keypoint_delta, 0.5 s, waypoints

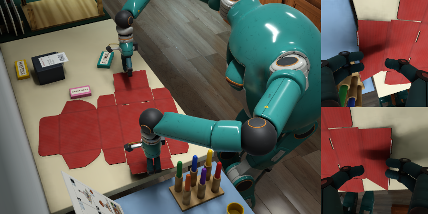R -129 982 1296, 4 98 -19, -20 20 96, 37, tips 0 -27 129, 12 28 132, -12 27 132. L -27 981 814, -3 98 19, -21 -19 96, 37, tips 0 27 129, 12 -27 132, -12 -26 131. Base. Camera 1039, 0 67 74, 100 -1 0

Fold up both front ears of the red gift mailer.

R551494466498502510504498483t500505500i500490499m500492499 L532495552503500490497496517t500494500i500508499m500508500 B500500500
